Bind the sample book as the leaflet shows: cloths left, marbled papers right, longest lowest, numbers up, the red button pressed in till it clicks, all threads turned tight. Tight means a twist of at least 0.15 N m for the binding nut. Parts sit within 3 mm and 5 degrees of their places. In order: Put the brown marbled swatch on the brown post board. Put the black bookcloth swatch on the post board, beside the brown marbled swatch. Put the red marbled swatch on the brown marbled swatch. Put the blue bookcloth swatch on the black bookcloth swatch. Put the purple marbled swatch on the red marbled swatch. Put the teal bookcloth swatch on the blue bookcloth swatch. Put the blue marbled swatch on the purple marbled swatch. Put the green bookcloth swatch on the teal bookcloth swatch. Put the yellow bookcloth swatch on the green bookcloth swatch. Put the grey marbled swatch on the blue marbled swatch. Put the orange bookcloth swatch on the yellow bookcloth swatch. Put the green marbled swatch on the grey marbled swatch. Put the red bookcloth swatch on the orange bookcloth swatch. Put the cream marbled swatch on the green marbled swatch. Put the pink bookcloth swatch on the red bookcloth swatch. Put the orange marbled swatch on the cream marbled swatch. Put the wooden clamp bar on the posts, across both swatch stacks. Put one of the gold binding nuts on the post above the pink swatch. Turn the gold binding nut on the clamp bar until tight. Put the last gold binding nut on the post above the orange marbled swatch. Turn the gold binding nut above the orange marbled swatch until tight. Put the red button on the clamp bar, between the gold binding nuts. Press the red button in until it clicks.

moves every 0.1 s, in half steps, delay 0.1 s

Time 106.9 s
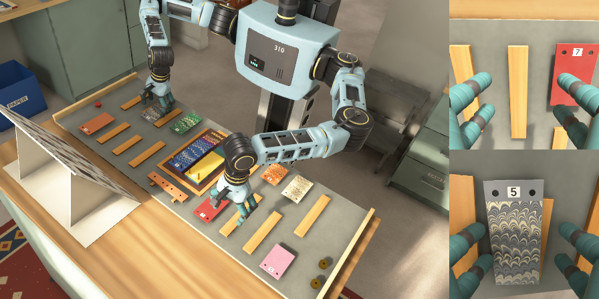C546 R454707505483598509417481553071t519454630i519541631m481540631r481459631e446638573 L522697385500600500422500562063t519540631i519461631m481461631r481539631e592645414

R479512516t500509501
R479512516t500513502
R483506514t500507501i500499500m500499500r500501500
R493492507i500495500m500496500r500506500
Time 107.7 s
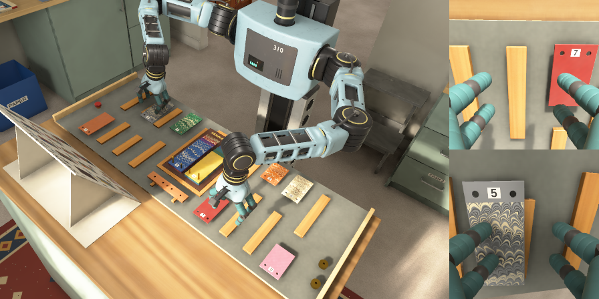C546 R450706507483598510417480553054t519463631i519532631m481532631r481467631e447639576 L521697386500600500422500562063t519540631i519461631m481461631r481539631e592645414

R490482485487500480500
hold
hold
hold
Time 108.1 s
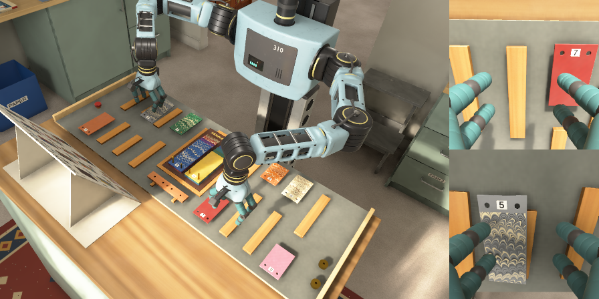C546 R448703504495600503416494554063t519460631i519539631m481539631r481461631e448640578 L521697386500600500422500562063t519540631i519461631m481461631r481539631e592645414

R513502508499504498500t500498500i500503500m500503500r500497500
R522504519498508497500
R534508530497510495500i500502500
R543512536497512495500
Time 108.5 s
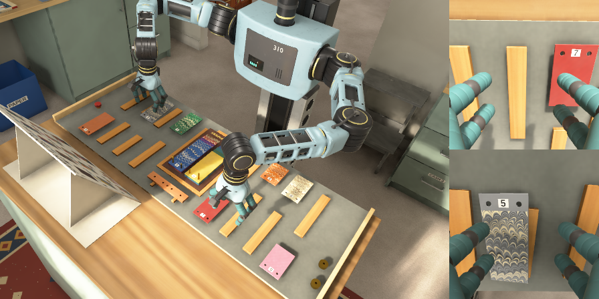C546 R450703504496600503417495555067t519458631i519541631m481541631r481459631e448640579 L521697385500600500422500562063t519540631i519461631m481461631r481539631e592645414

R548514540497512495500
R548516540497512495500
R538522532
R530528524
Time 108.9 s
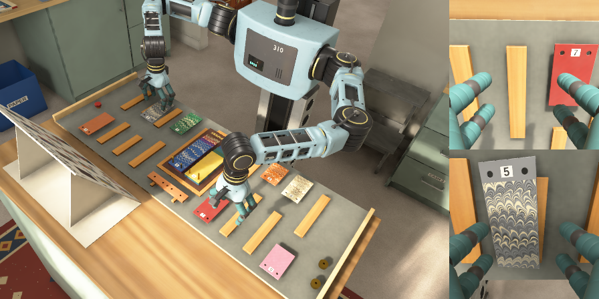C546 R457705510498600500421498561067t519458631i519542631m481542631r481458631e451644586 L521697386500600500422500562063t519540631i519461631m481461631r481539631e592645414

R516528513
R509524506
R504514502
hold
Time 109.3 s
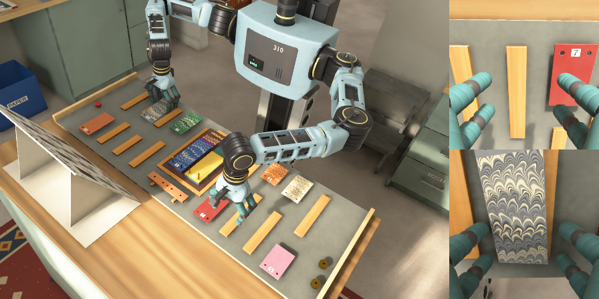C546 R460710513499600500422499562067t519458631i519542631m481542631r481458631e452646589 L521697386500600500422500562063t519540631i519461631m481461631r481539631e592645414

hold
R501500502
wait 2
R496498501
R490498499
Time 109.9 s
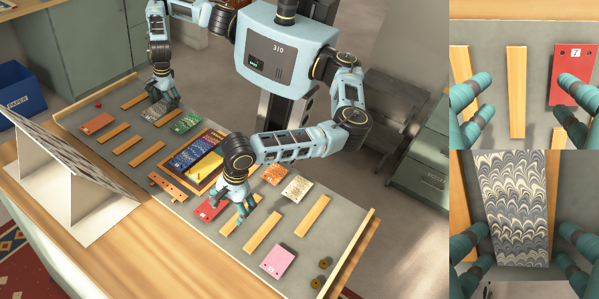C546 R460711513499600500422500562067t519458631i519542631m481542631r481458631e452646589 L521697386500600500422500562063t519540631i519461631m481461631r481539631e592645414

R486498500
R483500499
R483500499
R483500499
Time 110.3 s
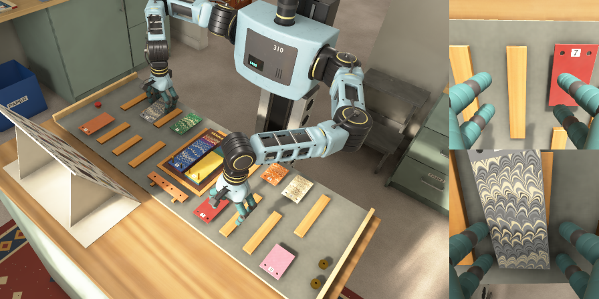C546 R458711513500600500422500562068t519458631i519542631m481542631r481458631e452646589 L521697386500600500422500562063t519540631i519461631m481461631r481539631e592645414

R483498499500500500500
R484498501
R484498501
R486496500
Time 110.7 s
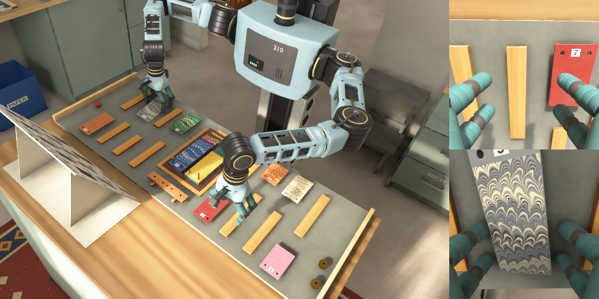C546 R455711513500600500422500562068t519458631i519542631m481542631r481458631e452646589 L521697386500600500422500562063t519540631i519461631m481461631r481539631e592645414

R491486497
R497474492
R496468479
R488470467
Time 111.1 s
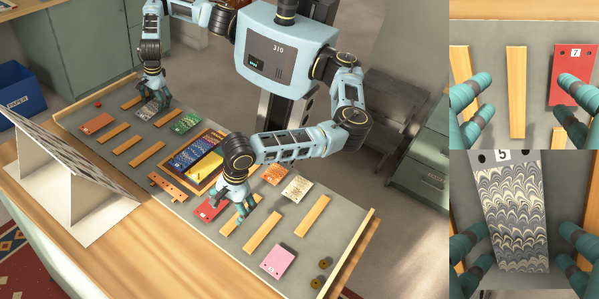C546 R453709512500600500422500562068t519458631i519542631m481542631r481458631e452645589 L521697386500600500422500562063t519540631i519461631m481461631r481539631e592645414

R481474457500498500500
R478478455500494500500t500501500i500499500m500499500r500502500
R480482458500492500500t500504500i500493500m500493500r500507500e484476453
R481484464498492501500t500501500i500499500m500499500r500501500e488476460
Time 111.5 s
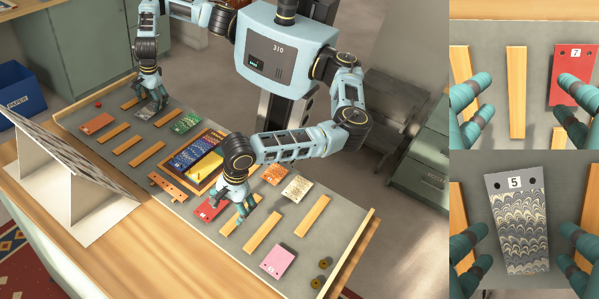C546 R450705506500600500421500561068t519458631i519542631m481542631r481458631e449642582 L521697385500600500422500562063t519540631i519461631m481461631r481539631e592645414

R487488473498492501500t500505500i500493500m500493500r500507500
R491490482498494501500t499500500i500502500m500501500r500498500
R496494491t500499500i500502500
R499496496500498500500t500498500m500503500
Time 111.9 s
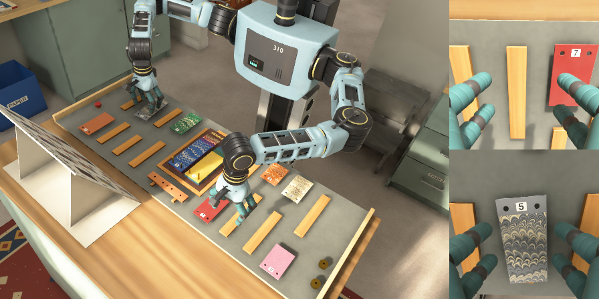C546 R447703501500600500418500558059t518462631i519537631m481537631r481463631e447639577 L521697386500600500422500562063t519540631i519461631m481461631r481539631e592645414

hold
hold
hold
R502510503498496501500
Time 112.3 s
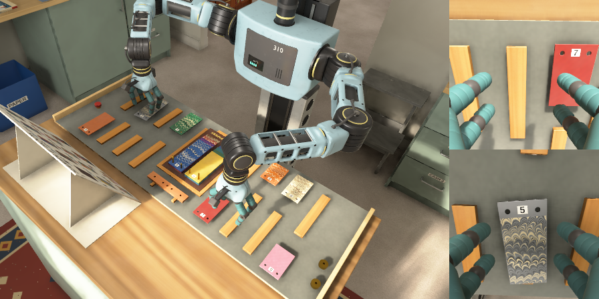C546 R447702500500600500418500557064t518460631i519540631m481539631r481460631e447639576 L521697386500600500422500562063t519540631i519461631m481461631r481539631e592645414

R504522507498492501500
R504536507500490500500
R505540504500490500500
R504538502
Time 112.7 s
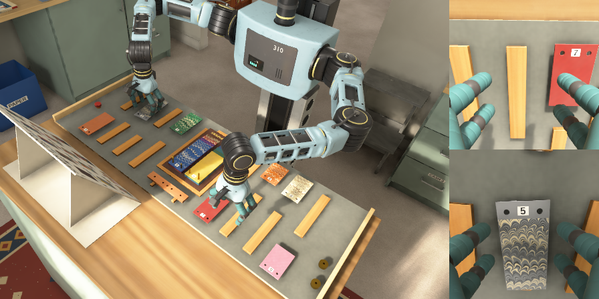C546 R447706501500600500416500554064t518460631i519540631m481540631r481460631e447640577 L521697386500600500422500562063t519540631i519461631m481461631r481539631e592645414

R504528502t500505500i500495500m500495500r500505500
R502516503
R501506502t500505500i500495500m500495500r500505500
Rt500501500i500498500m500498500r500502500
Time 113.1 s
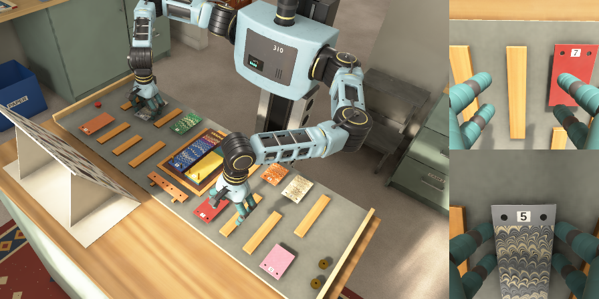C546 R447711501500600500414500552056t518464631i519536631m481536631r481464631e447641576 L521697386500600500422500562063t519540631i519461631m481461631r481539631e592645414

Rt500504499i500493499m500493499r500507499
Rt500508499i500488499m500488499r500512499
R503498501t500509499i500486498m500486498r500514498
R503480501
R503458498
R511428488500502500500
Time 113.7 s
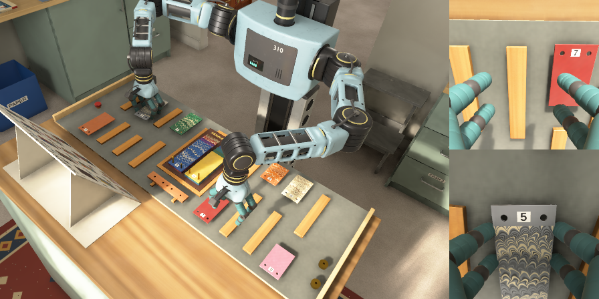C546 R447710501500600500414500552053t518465631i519535631m481535631r481465631e447641576 L521697386500600500422500562063t519540631i519461631m481461631r481539631e592645414

R523414473500504500500
R545430444
R562458419500504500500e487458408
R574482401500504500500e491456384
